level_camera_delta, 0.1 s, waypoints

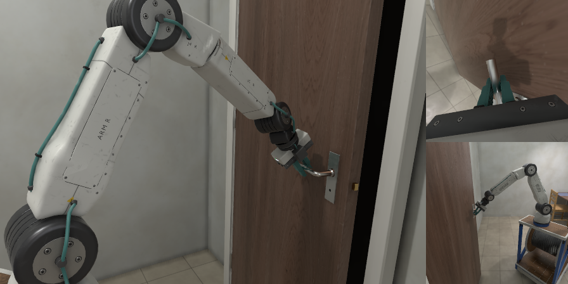R 287 326 930, 55 77 32, 73 -63 27, 16. Camera 1337, 0 25 97, 100 -1 0

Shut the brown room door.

R544502521501492499492
